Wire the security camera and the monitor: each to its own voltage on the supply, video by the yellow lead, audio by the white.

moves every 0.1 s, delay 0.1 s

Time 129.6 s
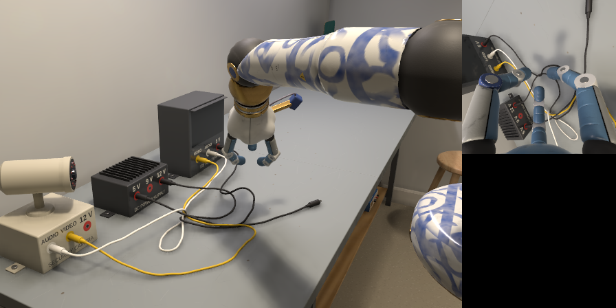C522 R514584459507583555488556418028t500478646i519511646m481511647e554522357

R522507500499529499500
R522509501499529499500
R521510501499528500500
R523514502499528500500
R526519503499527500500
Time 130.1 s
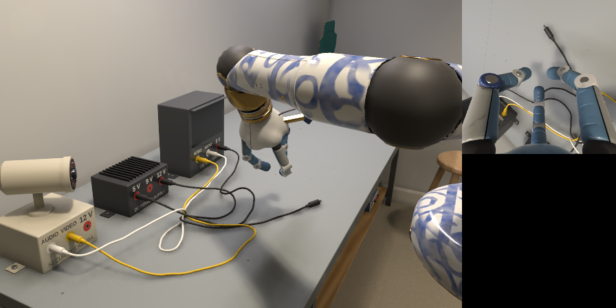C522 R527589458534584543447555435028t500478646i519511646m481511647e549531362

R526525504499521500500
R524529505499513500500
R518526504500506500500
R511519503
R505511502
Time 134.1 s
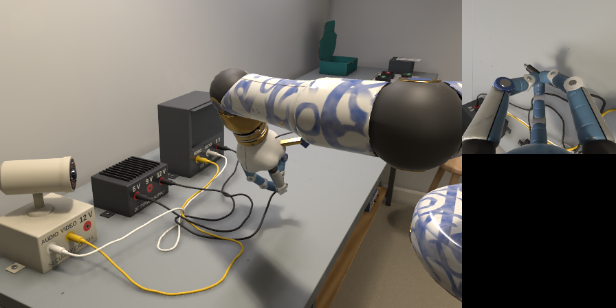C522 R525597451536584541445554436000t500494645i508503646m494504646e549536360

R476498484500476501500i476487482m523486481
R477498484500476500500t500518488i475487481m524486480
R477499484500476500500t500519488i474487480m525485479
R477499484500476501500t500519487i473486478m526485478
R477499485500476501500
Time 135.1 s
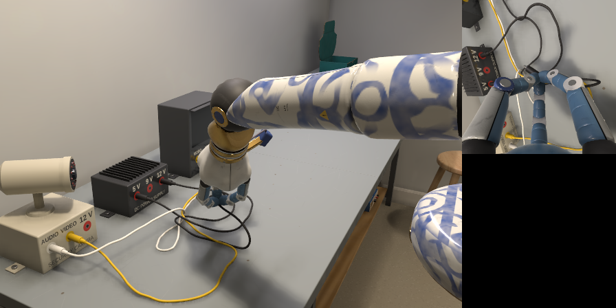C522 R495596433485584552524554419000t500495645i508503646m495504646e561525347

R475501487500475500500
R476501488500476500500
R475502488500476501500
R473502488499475501500
R468503487499475500500
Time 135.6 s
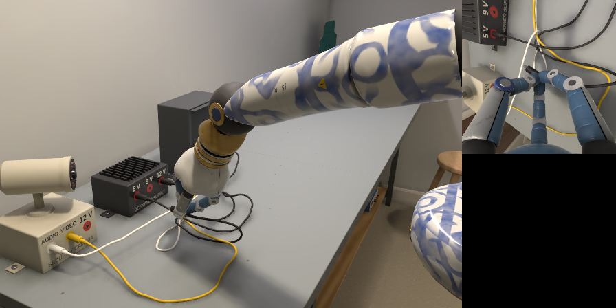C522 R482597426465584542555554436000t500495645i508502646m495504646e561515350

R461504486500477500500
R457505486500483501500
R455506489499489501500
R460507494
R468506499
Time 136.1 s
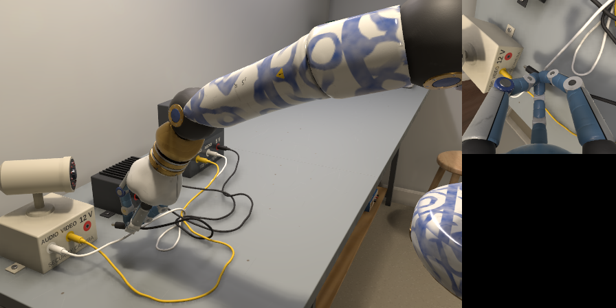C522 R458600418453584526575554460000t500495645i508502646m495504646e553515362

R478505503
R486504504
R493502503
R498501501
hold
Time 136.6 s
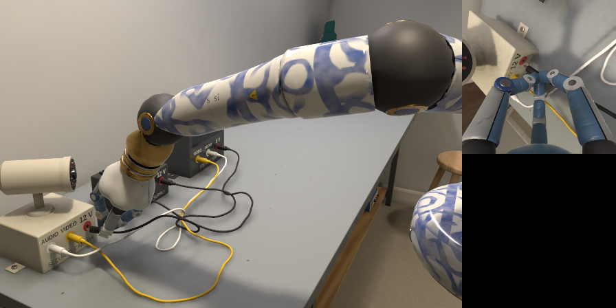C522 R449602419453584526574554460000t500495645i508502646m495504646e547523367

hold
hold
R501500500501503502500
R500501500502506503500
R500501499502507504500
R500501499502507504500
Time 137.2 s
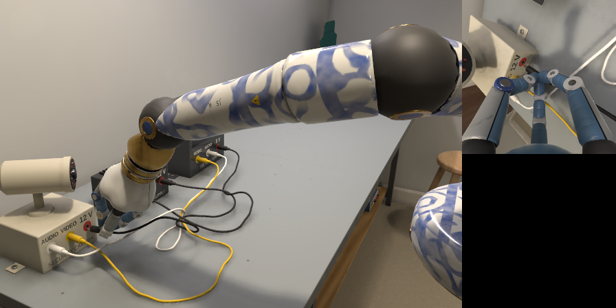C522 R449602419452583529571556457000t500495645i508502646m495504646e548525366

R500501499502507504500
R500501499502506503500
R499501500501504502500
R497500501
R497500502
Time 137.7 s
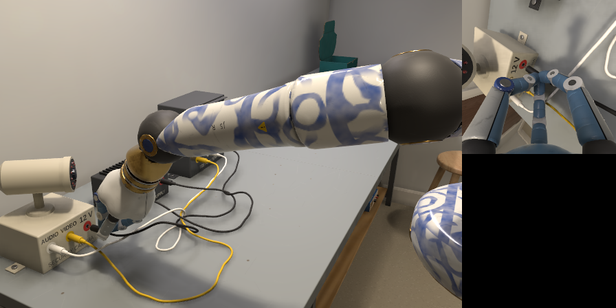C522 R449603419451579537562561452000t500495645i508502646m495504646e549530361

R497499502
R496499502
R495499503
R494498504
R494498504
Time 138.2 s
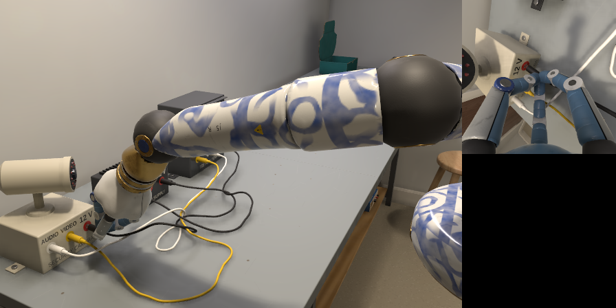C522 R447603419451579537562561451000t500495644i508503646m495505646e548531363

hold
hold
R496500504
R494500505
R493499505
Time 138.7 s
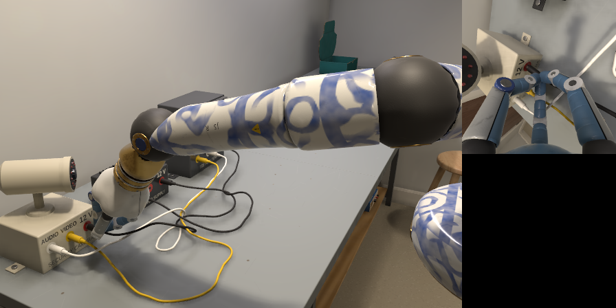C522 R447602420451579537563561451000t500496644i508504646m495506646e548531364

R493499506m525482478
R493500506
R493499506
hold
hold
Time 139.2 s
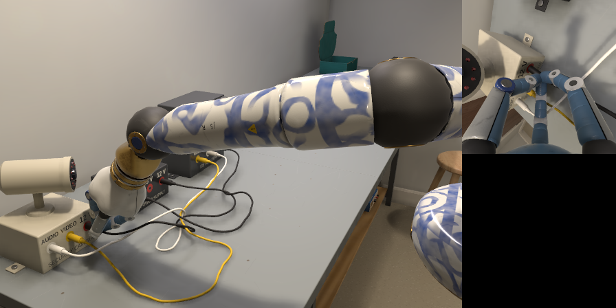C522 R445602420452580536563561451000t500497644i508505647m496507646e547532365

R496500504t500516489
hold
hold
R499501501500500500500
hold
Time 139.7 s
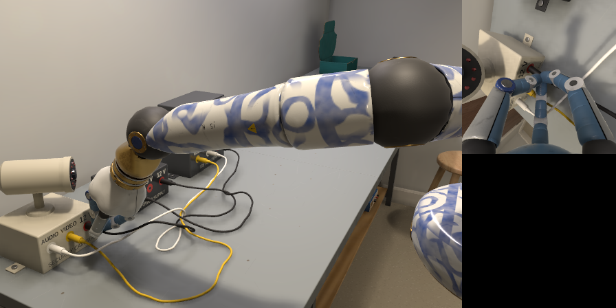C522 R445602420452580536563561451000t500497644i508505646m496507646e547532365

R499500501
hold
hold
R500500500500500500500
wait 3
Ri473485478
Rt500507494i483491486m514489487
Rt500487501i503503497m493501498
Rt500476502i519512500m478510501
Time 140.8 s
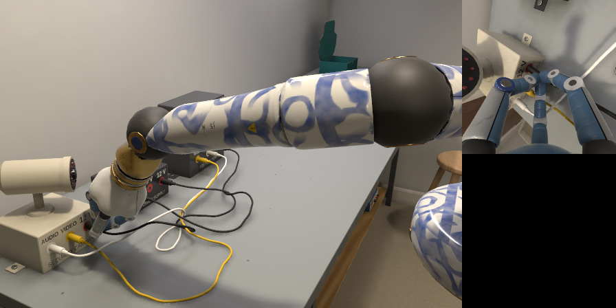C522 R446602420452580536563560451000t500495644i508503646m495505645e547532365

Rt500474503i522514501m477512502
Rt500481502i520513502
Ri509506501
Rt500494501i502501501m494503501
Rt500494501m494503501
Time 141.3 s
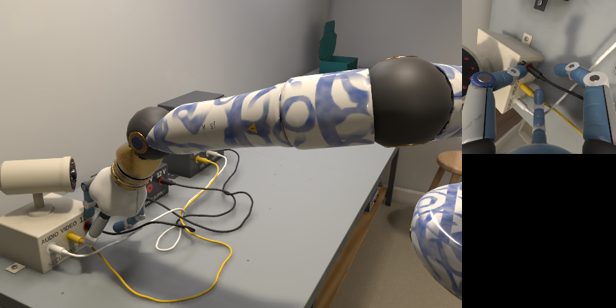C522 R446602420452580536563560451044t500471646i529517646m475514646e547532365

Rt500493501m493504501
R500499500t500492501
R503493498m493504502
R507486495t500492502
R516477491m496502501
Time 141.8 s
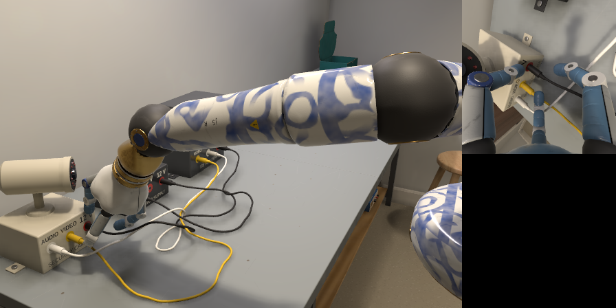C522 R446601420452580536563560451049t500468646i529516647m471517646e548531364

R525470487t500501500m502499499
R531466484498500497500t500503499
R535464482496500494500t500504499m503498499
R536465481495500492500m502499500
R536467481494500491500
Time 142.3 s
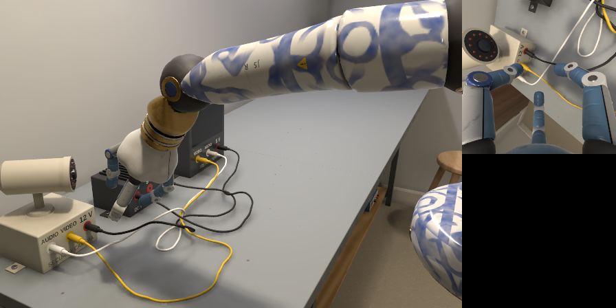C522 R462583411455583532566555449051t500466646i529516647m470517646e558514354

R532472484495500492500
R527477486496500493500
R520484489
R514489493
R507495497500501498500
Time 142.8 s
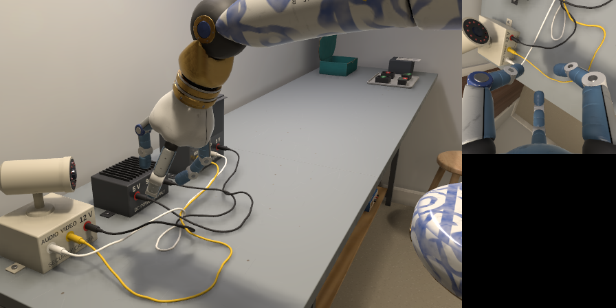C522 R476571403463589526571545446050t500467646i529516647m471517647e570501350

hold
hold
hold
hold
hold
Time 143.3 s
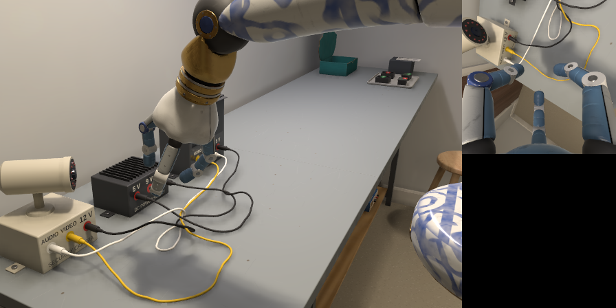C522 R478570403465590527572544446050t500467646i529516647m471517647e571500349

hold
hold
hold
hold
hold
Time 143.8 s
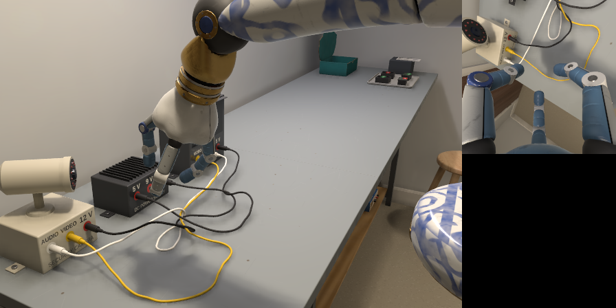C522 R478570403465590527572544446050t500467646i529516647m471517647e571500349

done
